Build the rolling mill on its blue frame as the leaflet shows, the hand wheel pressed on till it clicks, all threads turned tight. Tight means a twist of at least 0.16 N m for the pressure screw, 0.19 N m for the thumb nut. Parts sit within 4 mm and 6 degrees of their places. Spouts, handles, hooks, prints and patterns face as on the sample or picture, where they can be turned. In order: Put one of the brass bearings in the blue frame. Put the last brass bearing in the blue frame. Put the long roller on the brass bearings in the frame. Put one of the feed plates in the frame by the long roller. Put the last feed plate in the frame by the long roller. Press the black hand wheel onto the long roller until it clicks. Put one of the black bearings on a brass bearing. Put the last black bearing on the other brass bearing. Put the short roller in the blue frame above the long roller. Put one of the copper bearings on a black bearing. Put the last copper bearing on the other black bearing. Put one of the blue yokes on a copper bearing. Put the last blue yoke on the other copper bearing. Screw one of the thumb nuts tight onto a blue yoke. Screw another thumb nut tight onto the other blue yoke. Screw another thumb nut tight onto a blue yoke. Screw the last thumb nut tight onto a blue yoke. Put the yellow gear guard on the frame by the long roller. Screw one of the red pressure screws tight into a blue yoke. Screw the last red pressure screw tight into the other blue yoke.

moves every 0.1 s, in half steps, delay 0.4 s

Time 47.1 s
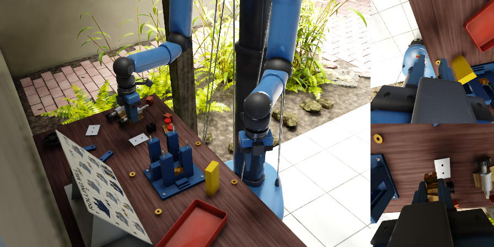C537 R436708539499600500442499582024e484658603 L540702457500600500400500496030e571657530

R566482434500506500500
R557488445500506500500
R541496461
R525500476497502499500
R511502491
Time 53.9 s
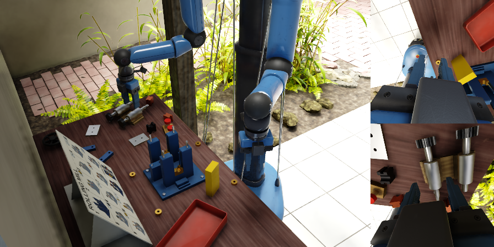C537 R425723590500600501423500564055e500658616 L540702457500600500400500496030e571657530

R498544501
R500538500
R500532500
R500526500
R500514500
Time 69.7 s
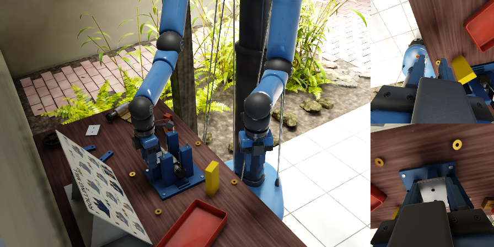C537 R454719488500600500451500587051e477641563 L540702457500600500400500496030e571657530

hold
hold
hold
R498502501500500500510
R498502501500500500509
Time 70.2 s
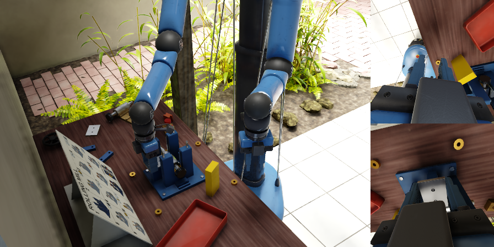C537 R454724489500600501452499588051e476640561 L540702457500600500400500496030e571657530

hold
R500500500
hold
hold
hold
hold
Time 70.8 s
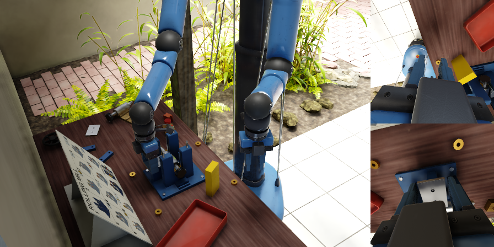C537 R454724489500600501452499588061e476640560 L540702457500600500400500496030e571657530

hold
R500488500
R500474500
R500460500
R499454503500498500508
R490464514500496500500
R479480526500492500500
R462496544502484499500
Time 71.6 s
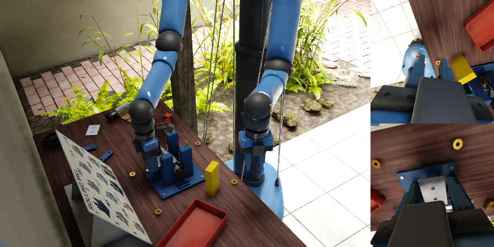C537 R454721489500600501452499588060e476641562 L540702457500600500400500496030e571657530

R447504562502478499500
R439512574500476500500
R435516579500476500500
R436516581500474500500
R436516581500472500500
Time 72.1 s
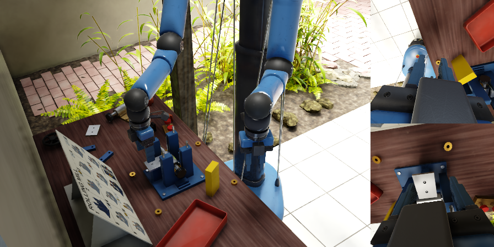C537 R449714494500600501446499584068e476645568 L540702457500600500400500496030e571657530

R436516581501474502500
R434516581501474502500
R434516581500474500500
R435516579500474500500
R435516579501472502500
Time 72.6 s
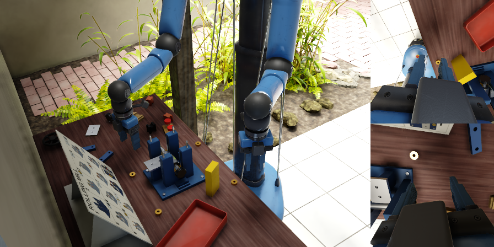C537 R432718516501600501427500569068e473651583 L540702457500600500400500496030e571657530

R435516579501472502500
R435516579500474500500
R434516581500474500500
R434516581501474502500
R435516579501474502500
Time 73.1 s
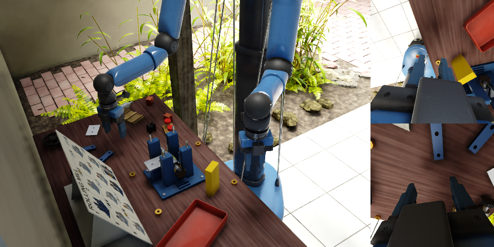C537 R414722538501600501412500548068e471653593 L540702457500600500400500496030e571657530

R435516579500472500500
R437516578500474500500
R441518571499476503500
R452520561501480502500
R467520541500486500500
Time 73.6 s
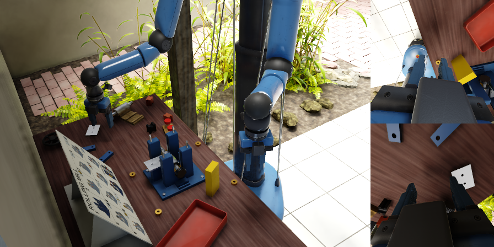C537 R396727561500600501403500525068e464653598 L540702457500600500400500496030e571657530

R481516522500492500500
R494510509
R498502501501500502500
hold
hold
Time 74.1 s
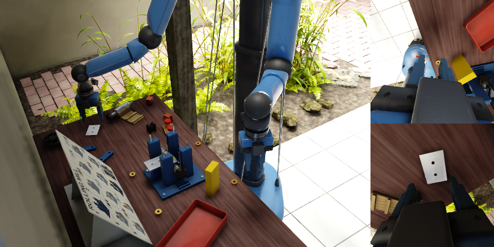C537 R382732578501600500400501505068e454649601 L540702457500600500400500496030e571657530

R500510500
R500522500
R499536498
R496542498
R496536498
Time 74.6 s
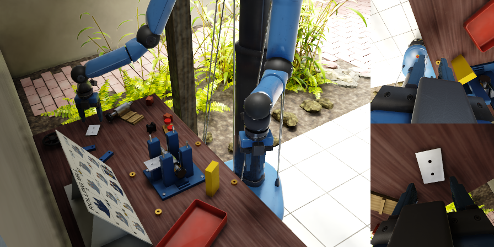C537 R381734579500600500400500503068e453648601 L540702457500600500400500496030e571657530

R499526498
hold
R501502502
hold
R500500500500500500460
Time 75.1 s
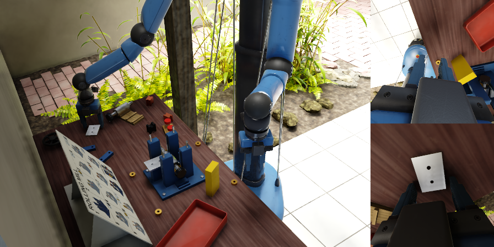C537 R380743579500600500400500503068e447645599 L540702457500600500400500496030e571657530

R500498500500498500460
R500498500500498500460
hold
hold
R500500500498500501460
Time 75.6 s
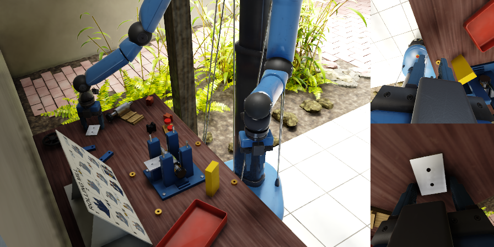C537 R380745579500600500400500503068e445644599 L540702457500600500400500496030e571657530

R500500500500500500490
R500500500500500500490
R500500500500500500490
hold
hold
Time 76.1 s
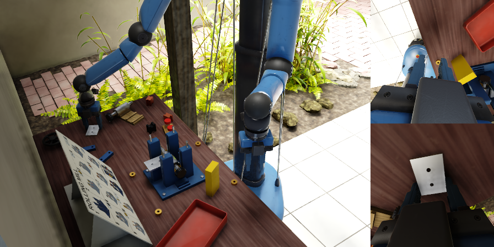C537 R380744579500600500400500503051e446644599 L540702457500600500400500496030e571657530

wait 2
R500488500
R503474498500502500500
R516464492500504500500
R531458482500508500500
R553456467500514500500
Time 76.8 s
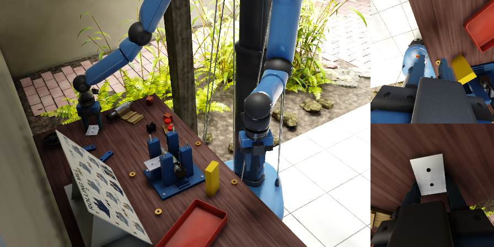C537 R380745579500600500400500503051e445644599 L540702457500600500400500496030e571657530

R569458456499518498500
R579458449499520498500
R581458448500522500500
R581458448500522500500
R581458448499522498500
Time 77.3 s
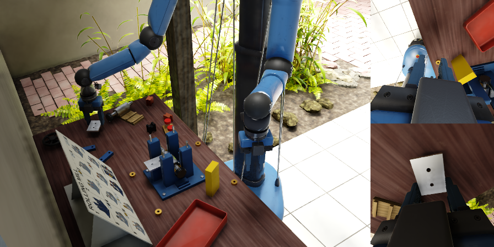C537 R387735575500600500400500509051e458651601 L540702457500600500400500496030e571657530

R581458448499522498500
R581458448499522498500
R581458448499522498500
R581458448499522498500
R581458448499522498500
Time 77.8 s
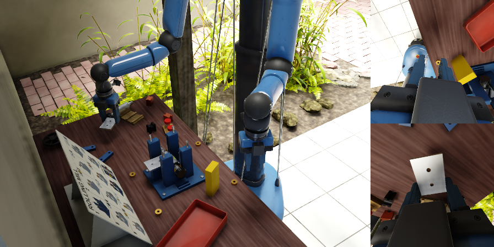C537 R408723561499600500404499529051e476656603 L540702457500600500400500496030e571657530

R581458448499522498500
R581458448500522500500
R580458447500522500500
R580456447499522498500
R580458447499522498500
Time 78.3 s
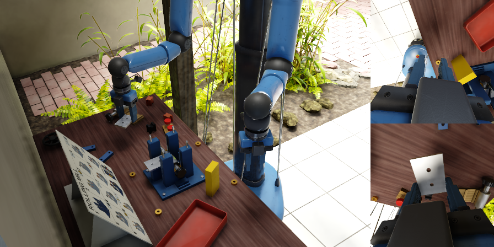C537 R430711547499600500412500548051e485658605 L540702457500600500400500496030e571657530

R581462446499522498500
R583468444499522498500
R585478443499524498500
R588486441501524497500
R589494443501524497500
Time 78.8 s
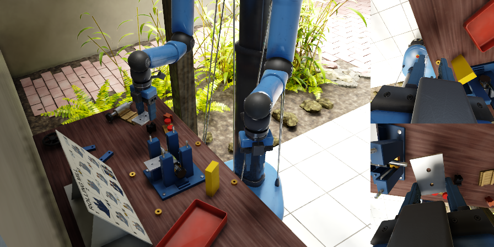C537 R452700533499600500424499565051e487658603 L540702457500600500400500496030e571657530

R586500445500524500500
R575514450498520501500
R560530460499516498500
R537554476499510498500
R518572488
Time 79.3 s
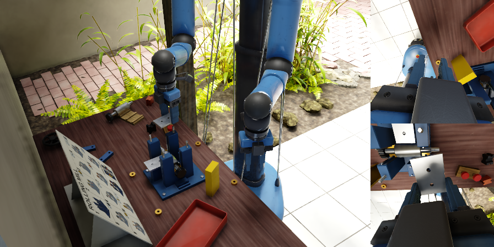C537 R475695518500600500441500580051e489656593 L540702457500600500400500496030e571657530

R505578497
R500572500
R500556500
R500534500
R500514500
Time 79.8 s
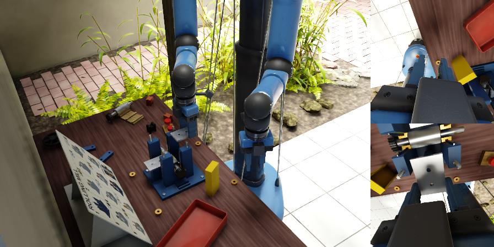C537 R489706508500600500451499587051e492655588 L540702457500600500400500496030e571657530

R500504500
hold
R500498500500502500500
hold
R500498500500500500500
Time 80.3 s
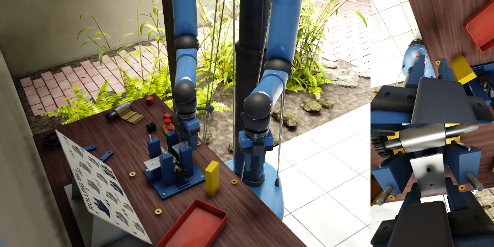C537 R489719508500600500451500587051e492655588 L540702457500600500400500496030e571657530

R501500502
R501510502
R500520500
R500522500500498500500
R500520500
R500512500
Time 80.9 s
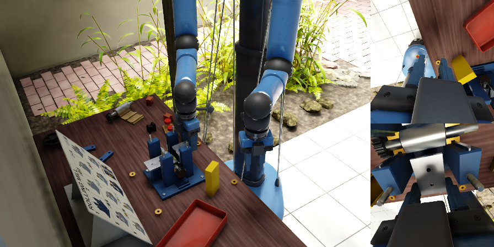C537 R489719508500600500451500587051e492655588 L540702457500600500400500496030e571657530

R501504502
hold
hold
R501502502502500499510
R501502502502500499509
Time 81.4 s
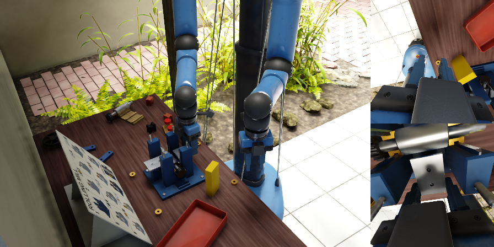C537 R489724508500600500451500587051e492655587 L540702457500600500400500496030e571657530

hold
hold
hold
hold
hold
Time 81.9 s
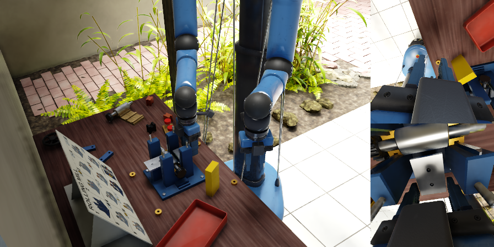C537 R489724508500600501451500587061e492655587 L540702457500600500400500496030e571657530

hold
R498486501
R500470500500500500479
R500450500
R500430500
R500416500
R498412501
R489426502
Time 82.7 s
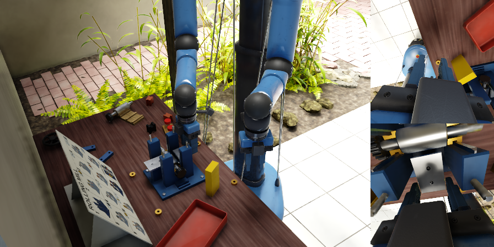C537 R489721508500600501451500587046e492655588 L540702457500600500400500496030e571657530

R476448507499500503500
R452474515498500504500
R429494523497500507500
R412504530496500508500
R401504532494498509500
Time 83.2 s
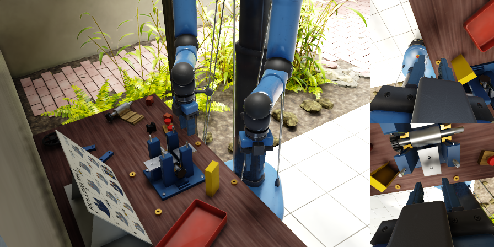C537 R488700509500600500451500587039e491655587 L540702457500600500400500496030e571657530

R399506532495498511500
R399506532495500511500
R399506532495500511500
R399504532495498511500
R398506535495498511500
